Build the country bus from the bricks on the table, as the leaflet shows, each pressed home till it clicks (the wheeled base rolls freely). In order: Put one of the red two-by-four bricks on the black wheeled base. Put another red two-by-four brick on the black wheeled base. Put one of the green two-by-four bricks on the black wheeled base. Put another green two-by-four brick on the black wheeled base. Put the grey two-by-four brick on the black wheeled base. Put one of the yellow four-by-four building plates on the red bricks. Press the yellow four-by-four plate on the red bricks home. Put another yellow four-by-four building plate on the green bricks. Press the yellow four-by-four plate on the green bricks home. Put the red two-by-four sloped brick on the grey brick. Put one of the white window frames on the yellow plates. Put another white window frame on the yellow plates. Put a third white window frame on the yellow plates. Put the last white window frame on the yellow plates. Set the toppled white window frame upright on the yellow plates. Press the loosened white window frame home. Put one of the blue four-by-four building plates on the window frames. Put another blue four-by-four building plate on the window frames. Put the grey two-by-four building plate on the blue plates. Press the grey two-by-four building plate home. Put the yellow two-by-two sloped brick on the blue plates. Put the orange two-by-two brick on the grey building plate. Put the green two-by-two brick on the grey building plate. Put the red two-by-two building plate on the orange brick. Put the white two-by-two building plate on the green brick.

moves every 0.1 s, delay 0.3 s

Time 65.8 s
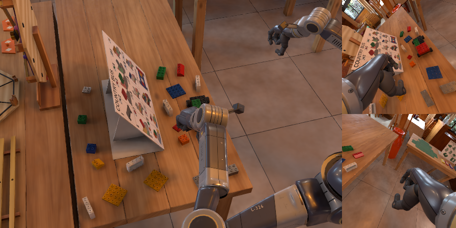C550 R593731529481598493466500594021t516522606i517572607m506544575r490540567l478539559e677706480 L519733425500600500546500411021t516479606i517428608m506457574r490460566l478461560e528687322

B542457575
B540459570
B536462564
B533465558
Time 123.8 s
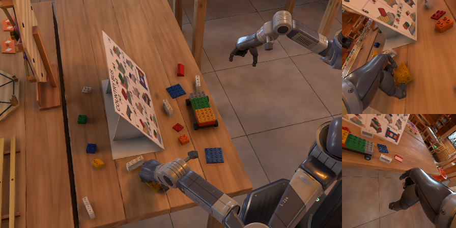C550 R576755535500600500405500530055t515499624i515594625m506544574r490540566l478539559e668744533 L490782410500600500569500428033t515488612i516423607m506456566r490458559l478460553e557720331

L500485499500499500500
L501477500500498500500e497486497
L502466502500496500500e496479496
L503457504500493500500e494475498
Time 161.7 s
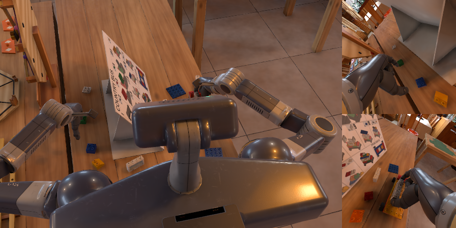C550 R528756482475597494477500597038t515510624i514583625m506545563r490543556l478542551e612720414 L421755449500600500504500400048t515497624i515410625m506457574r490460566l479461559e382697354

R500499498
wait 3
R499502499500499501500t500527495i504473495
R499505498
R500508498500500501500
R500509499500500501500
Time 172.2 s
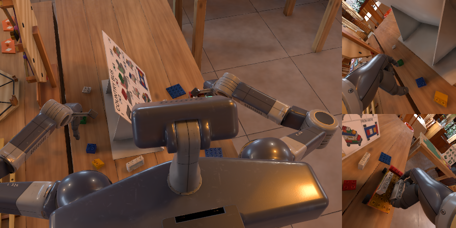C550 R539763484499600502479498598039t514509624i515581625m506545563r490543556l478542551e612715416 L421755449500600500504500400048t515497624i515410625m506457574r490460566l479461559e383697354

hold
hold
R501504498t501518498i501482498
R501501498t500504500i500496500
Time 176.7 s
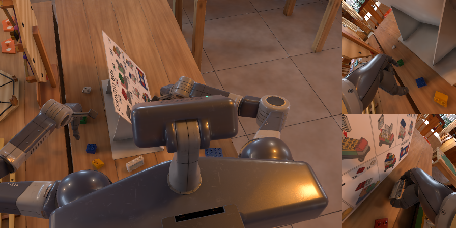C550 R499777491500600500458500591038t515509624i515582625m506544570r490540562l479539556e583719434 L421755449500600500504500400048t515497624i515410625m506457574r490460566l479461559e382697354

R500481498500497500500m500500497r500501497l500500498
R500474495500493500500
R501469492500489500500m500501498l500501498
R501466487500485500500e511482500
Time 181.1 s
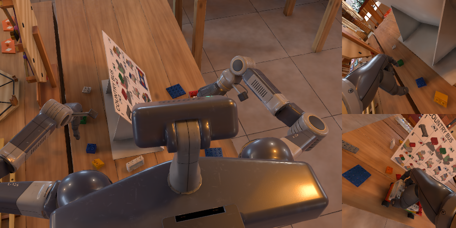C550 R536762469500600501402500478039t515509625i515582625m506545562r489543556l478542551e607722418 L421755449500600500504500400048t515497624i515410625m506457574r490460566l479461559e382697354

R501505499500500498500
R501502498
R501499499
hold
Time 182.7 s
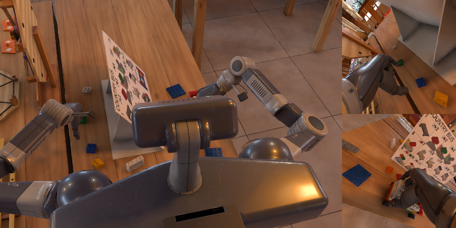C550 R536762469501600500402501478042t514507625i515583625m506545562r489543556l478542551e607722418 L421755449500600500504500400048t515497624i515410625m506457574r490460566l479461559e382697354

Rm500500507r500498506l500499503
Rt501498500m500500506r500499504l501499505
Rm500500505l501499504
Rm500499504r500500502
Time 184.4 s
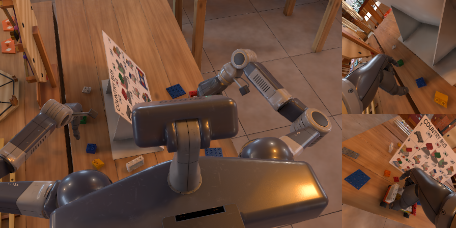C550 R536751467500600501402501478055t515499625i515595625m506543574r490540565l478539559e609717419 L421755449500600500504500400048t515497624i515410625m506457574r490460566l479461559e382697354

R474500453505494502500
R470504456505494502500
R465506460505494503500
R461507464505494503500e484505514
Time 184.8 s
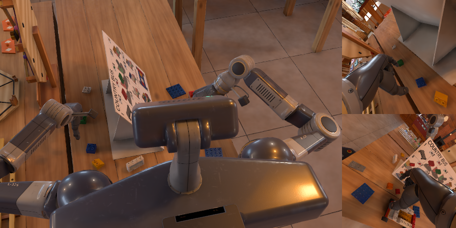C550 R529744448498600508404501471055t515499625i515595625m506543574r490540565l478539559e613718414 L421755449500600500504500400048t515497624i515410625m506457574r490460566l479461559e382697354

R457509470505494503500e478501520
R454511475505494503500e471502524
R453512481505494503500e465505525
R452514486505494503500e461506524
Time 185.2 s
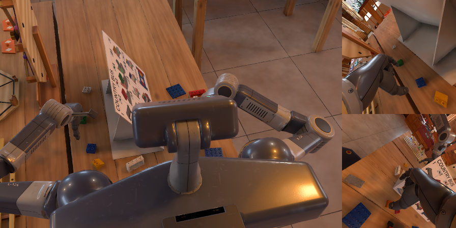C550 R514747431494599516407501462055t515499625i515595625m506543574r490540565l478539559e610721417 L421755449500600500504500400048t515497624i515410625m506457574r490460566l479461559e382697354

R451517492505494504500e459507520
R452520497506494504500e459507516
R458523501506494504500
R466526503505494504500
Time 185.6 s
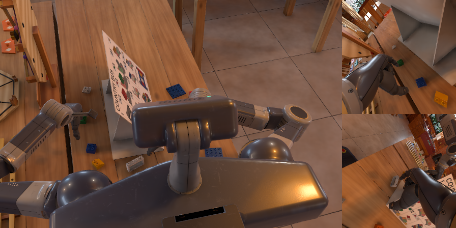C550 R493752423489597522411501454055t515499625i515595625m506543574r490540565l478539559e595722428 L421755449500600500504500400048t515497624i515410625m506457574r490460566l479461559e383697354

R478526504504496503500
R490521503502498502500
R498514501501499501500
hold
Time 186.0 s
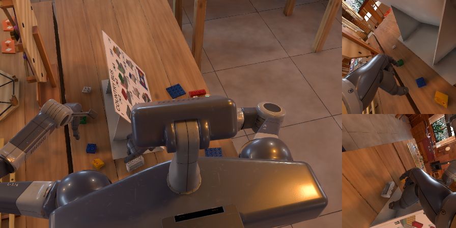C550 R473763423482594528416500445055t515499625i515595625m506543574r490540565l478539559e578727432 L421755449500600500504500400048t515497624i515410625m506457574r490460566l479461559e383697354

R501501500
hold
hold
hold
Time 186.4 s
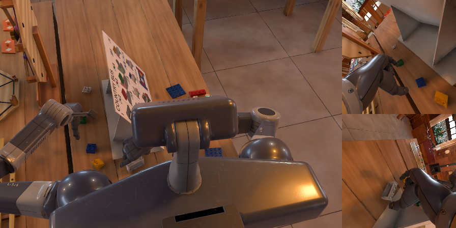C550 R471768424480593530417500444055t515499625i515595625m506543574r490540565l478539559e577729431 L421755449500600500504500400048t515497624i515410625m506457574r490460566l479461559e382697354

hold
R502500500
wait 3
R501511498t500508500i501491500
R501521497t500511500i501488500
R501521498t500511500i500488500
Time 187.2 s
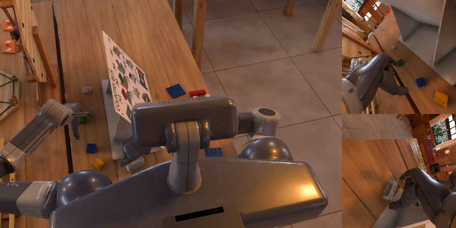C550 R471769424480593530417500444055t515499625i515595625m506543574r490540565l478539559e578730431 L421755449500600500504500400048t515497624i515410625m506457574r490460566l479461559e382697354

R501514500t500510500i500495500e502504497
R501508500t500502500i500496500
Rt501511499i501486499m500500498r500501498l501500498
Rt502521498i502476497m500500497r500500497
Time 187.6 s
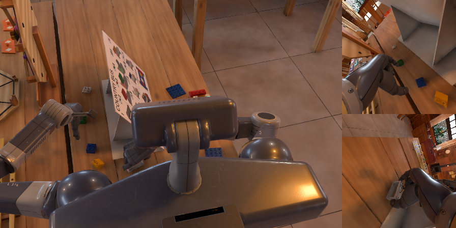C550 R471775423480593529417500444041t515508625i515584625m506543574r490540565l478539559e578733429 L421755449500600500504500400048t515497624i515410625m506457574r490460566l479461559e382697354

Rt502525497i503473496m500500497r500500497l501500497
Rt502527496i503472495m500500497r500500497
Rm500500497r500500497l501500498
R501498500m500500497r500500497l501501498
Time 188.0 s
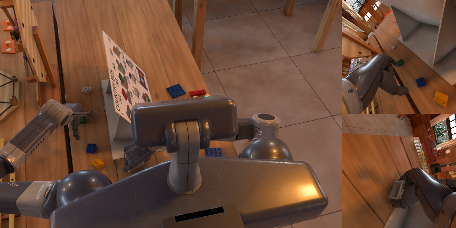C550 R471777423480593530417500444038t515510625i515582625m506543571r490540563l479539557e578733429 L421755449500600500504500400048t515497624i515410625m506457574r490460566l479461559e383697354

R501494500m500500497r500500497l500500498
R502486499m500500497l500500498
R504479497500501500500m500500497r500501498l500500498
R512473495500502500500
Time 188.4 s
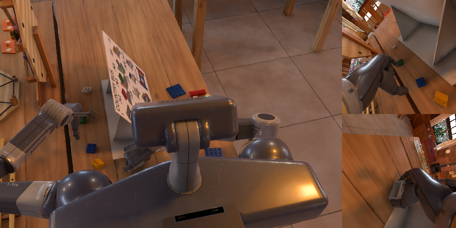C550 R471777424480593530417500444038t515510625i515582625m506543568r490540560l479540555e578733429 L421755449500600500504500400048t515497624i515410625m506457574r490460566l479461559e383697354

R522468492500502500500m500501498r500501498l500501498
R532468490500503500500e528487497
R540471489500504500500e535487491
R545475491500504500500m500501499r499502499l500501499e541490484
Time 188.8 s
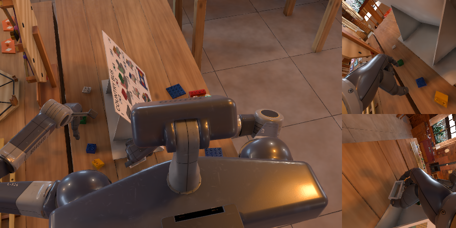C550 R475767422481593530416500446038t515510625i515582625m506543564r490541558l479540552e580730430 L421755449500600500504500400048t515497624i515410625m506457574r490460566l479461559e382697354

R547477494500504500500e543492478
R548480499500504500500e544492472
R548482504500504499500
R546483513500504499500
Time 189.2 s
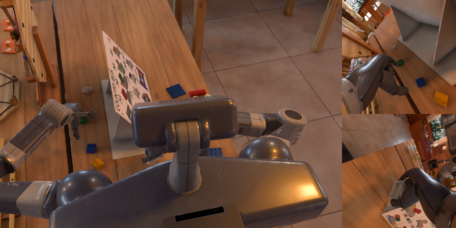C550 R492755418482593531413500451039t515510625i515582625m506545563r490542556l478541551e595725426 L421755449500600500504500400048t515497624i515410625m506457574r490460566l479461559e382697354

R543484521499504500500
R537486531499504500500
R531487539500504499500
R523489545500504499500e505491499
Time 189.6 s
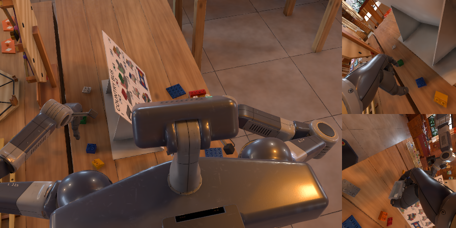C550 R512747422484593533410500456039t515510625i515582625m506545563r490543556l478541551e613723412 L421755449500600500504500400048t515497624i515410625m506457574r490460566l479461559e382697354

R517491548500504500500e499490507
R511493549500504500500e494491514
R507495549500504500500e489491519
R504496550501504500500e487491521
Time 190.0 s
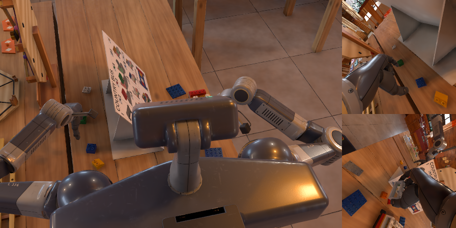C550 R525742440486593533408500462039t515510625i515582625m506545563r490543556l478541551e619721405 L421755449500600500504500400048t515497624i515410625m506457574r490460566l479461559e383697354

R503497551501504499500e485491522
R502498551501504500500e482492523
R501500550501504500500e481492522
R501503549501504500500e479492522
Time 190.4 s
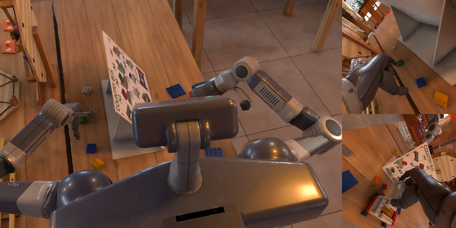C550 R528740462488593533406499467039t515510625i515582625m506545563r490543556l478541551e616717412 L421755449500600500504500400048t515497624i515410625m506457574r490460566l479461559e382697354

R503507548501504500500
R505513540501504500500
R506518530501504500500
R505519517
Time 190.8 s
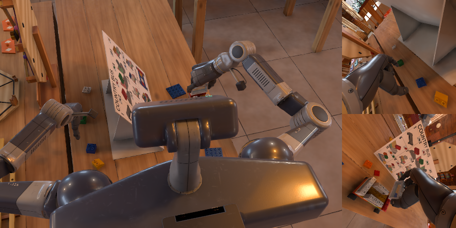C550 R528741484490594534404500472039t515510625i515582625m506545563r490543556l478541551e607714421 L421755449500600500504500400048t515497624i515410625m506457574r490460566l479461559e382697354

R503516505
R501509500
hold
hold
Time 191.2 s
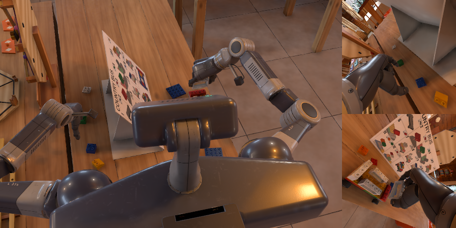C550 R530749496491593534403500476039t515510625i515582625m506545563r490543556l478541551e601715426 L421755449500600500504500400048t515497624i515410625m506457574r490460566l479461559e382697354

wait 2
R500502497500501500500
R500505496
R500511497e501502499
R500517498
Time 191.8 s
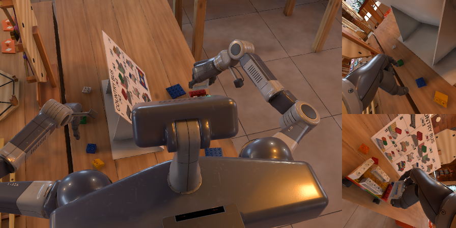C550 R530750496491593535403500476039t515510625i515582625m506545563r490543556l478541551e601717425 L421755449500600500504500400048t515497624i515410625m506457574r490460566l479461559e382697354

R501520499t503527496
R501519499
R500513500
R500506500
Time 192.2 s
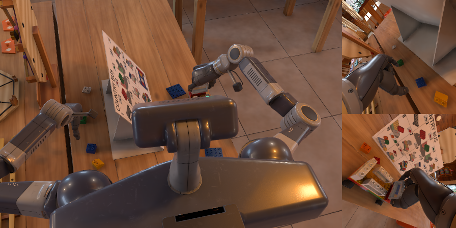C550 R530755495492593535403500477039t515510625i515582625m506545563r490543556l478541551e602718424 L421755449500600500504500400048t515497624i515410625m506457574r490460566l479461559e382697354

R500503500
R500501500
R500502500
R500503499
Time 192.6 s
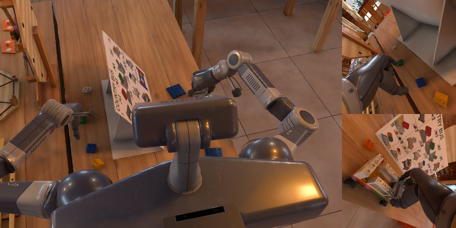C550 R530761495492593535403500477039t516510625i515582625m506545563r490543556l478541551e601722423 L421755449500600500504500400048t515497624i515410625m506457574r490460566l479461559e382697354

R501506499
R501508499499500501500
R501510499
R500511499
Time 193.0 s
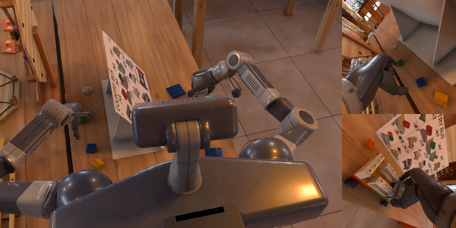C550 R530762496491593535403500477039t515510625i515582625m506545563r490543556l478541551e601722423 L421755449500600500504500400048t515497624i515410625m506457574r490460566l479461559e382697354

R500509499500500499500
R501508499500500498500
R501508499499500498500
hold
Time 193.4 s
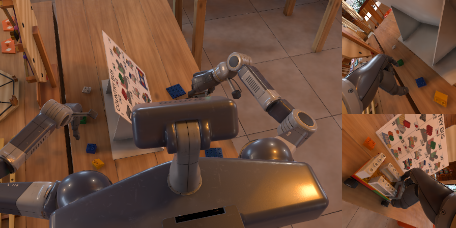C550 R530763496490593535403499477039t513510624i515582625m506545563r490543556l478541551e600724423 L421755449500600500504500400048t515497624i515410625m506457574r490460566l479461559e383697354

hold
R501504499t504521498i502480498
R501500499t502507500i501493500
R501500499t500499500i500501500
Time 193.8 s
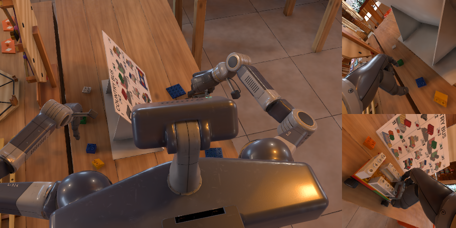C550 R530763496492593536403500478039t513509624i514582625m506545563r490543556l478541551e600723423 L421755449500600500504500400048t515497624i515410625m506457574r490460566l479461559e383697354

Rt499498500i500502500
Rt500497500i500503500
R501499499t500496500i500503500
R501500500t501494500i501507500m500499505r500499504l500499504
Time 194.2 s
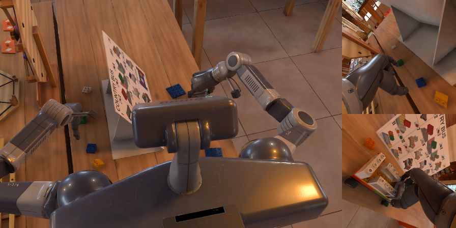C550 R530763496492593535403500477041t514508624i514583625m506545563r490543556l478541551e600723423 L421755449500600500504500400048t515497624i515410625m506457574r490460566l479461559e383697354

R500502502500499501500t501497500m500498507l500499503
Rm500498507r500498507l501498505
Rt501500500i500501500m500500505r500500504l501500503
Rm500501506r500500503l500500503
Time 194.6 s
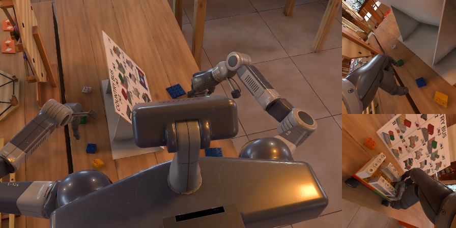C550 R530763496492593535403500477048t514504624i514588625m506545564r490542557l478541551e600723423 L421755449500600500504500400048t515497624i515410625m506457574r490460566l479461559e382697354

Rr500500502l500500503
Rm500500504r500500502l500500502
Rm500500501r500500502
Ri500498500m500500499r500499502l501499501
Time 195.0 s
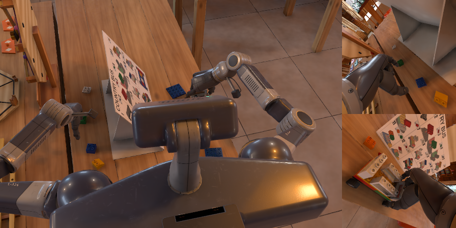C550 R530764496491593534403499477050t515502625i515592625m507543572r490541563l478540557e600724424 L421755449500600500504500400048t515497624i515410625m506457574r490460566l479461559e382697354

Rt500508500i500490500
Rt500511500i500487500
Rt500511500i500489500
Rt500503500i500499500
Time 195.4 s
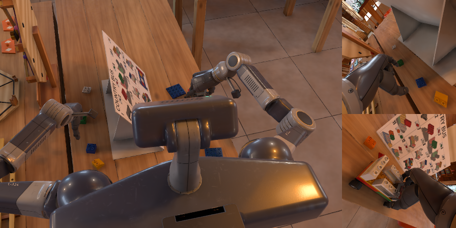C550 R530764496491593534403500477050t515502625i515591625m506544575r490541565l478540559e600724424 L421755449500600500504500400048t515497624i515410625m506457574r490460566l479461559e382697354

Rt501508499i501490499m500500499r500500499l500500499
Rt501518498i502480497m500500497r500500497l500500497
Rt502524495i503474494m500500497l501500497
Rt501520496i502482496m500500497r500500497l501501497
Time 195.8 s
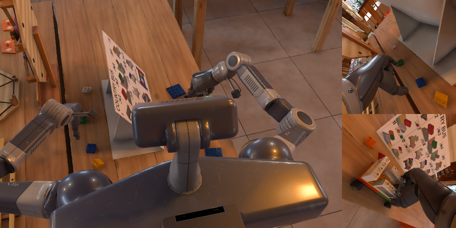C550 R530764496491593535403500477034t515513625i515579625m507544574r490540566l479539559e600723424 L421755449500600500504500400048t515497624i515410625m506457574r490460566l479461559e382697354

Rt498490501i498515502m500500502r500500502l500500502
Rt498481503i497521505r500500502l500500502
Rt499481502
Rt500495501i500505501m500500502r500500501l500500502
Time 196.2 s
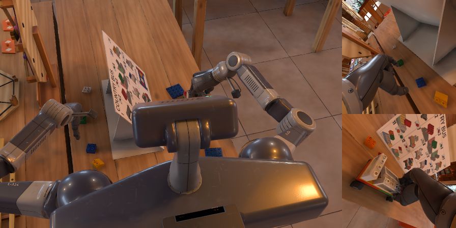C550 R530764496491593535403500477003t516531622i518556621m507544571r490540563l479539556e600723424 L421755449500600500504500400048t515497624i515410625m506457574r490460566l479461559e382697354

Rt500501500
Rt500503500
hold
hold
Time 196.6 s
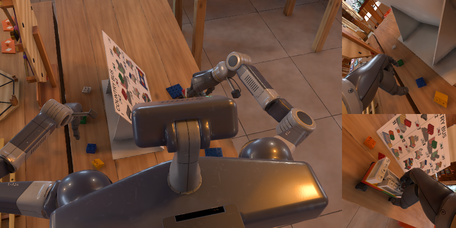C550 R530764496491593534403500477032t515513624i515577626m507544574r490540565l479539559e600724424 L421755449500600500504500400048t515497624i515410625m506457574r490460566l479461559e382697354

R501500499
R501502499
R501504499
R500505499
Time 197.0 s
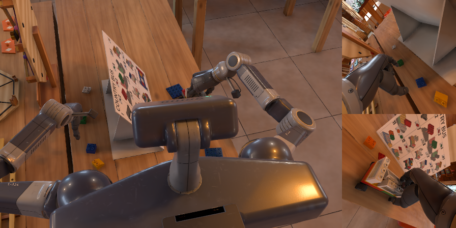C550 R530764496491593534403500477030t515516624i515577626m507544575r490540566l478539560e600724424 L421755449500600500504500400048t515497624i515410625m506457574r490460566l479461559e382697354

R500504499e500499500
R501505499
R501505500m499500500
hold
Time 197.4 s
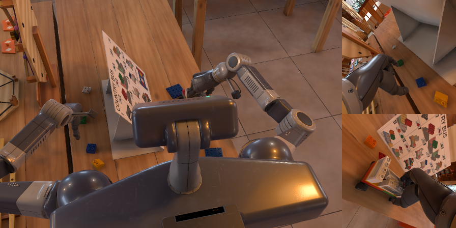C550 R530765496491593535403499477029t515516624i515577626m507544574r490540566l478539560e600724423 L421755449500600500504500400048t515497624i515410625m506457574r490460566l479461559e382697354

Ri500502500
R501505499
hold
hold
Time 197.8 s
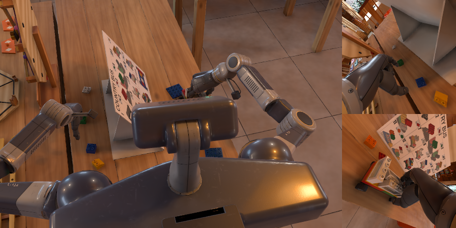C550 R530765496491593535403499476029t515516624i515576625m506544574r490540566l478539560e600724423 L421755449500600500504500400048t515497624i515410625m506457574r490460566l479461559e382697354

Ri500503500
Rm501499500
R501502499
R501499500i501503501
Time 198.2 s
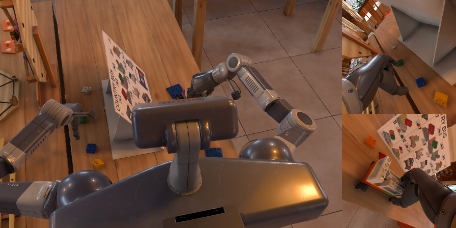C550 R530765496491593535403499476029t515516624i515576625m506544574r490540566l478539560e600724423 L421755449500600500504500400048t515497624i515410625m506457574r490460566l479461559e383697354

R496499502500497500500m500500501
R491499505500492500500
R487499506500489500500
R486500507500489500500i500505500
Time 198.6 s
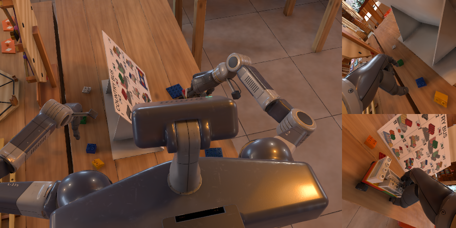C550 R530765496491593535403499476029t515516624i515578625m507543574r490540566l478539560e599723424 L421755449500600500504500400048t515497624i515410625m506457574r490460566l479461559e382697354

R490501504500493500500
Ri500508501
R498502498500499499500i499510501
Ri499511501m500500499
